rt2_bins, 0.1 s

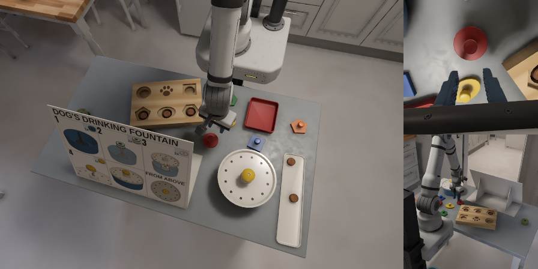R 426 39 62, -1 -1 -100, -24 -97 1, 36. Base. Camera 720 103 761, -34 -14 -93, -28 96 -5

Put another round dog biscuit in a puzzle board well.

0 130 147 128 128 128 129 172 128 128 128
